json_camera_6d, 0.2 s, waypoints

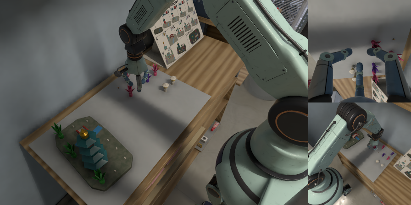R -72 -79 913, 1 66 75, -24 -73 64, 42, tips 0 -29 146, 25 15 146, -25 15 147. Base. Camera 1516, 0 -66 -75
{"arm": {"position": [-0.072, -0.079, 0.913], "rotation": [-0.970, 0.186, -0.154, -0.241, -0.728, 0.642], "gripper": 0.042, "thumb": [0.000, -0.029, 0.146], "index": [0.025, 0.015, 0.146], "middle": [-0.025, 0.015, 0.147]}, "base": [0.000, 0.000, 0.000]}

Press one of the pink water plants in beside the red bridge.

{"arm": {"position": [-0.116, -0.095, 0.952], "rotation": [-0.970, 0.186, -0.155, -0.242, -0.737, 0.631], "gripper": 0.042, "thumb": [0.000, -0.029, 0.146], "index": [0.025, 0.015, 0.146], "middle": [-0.025, 0.015, 0.147]}, "base": [0.000, -0.001, -0.001]}
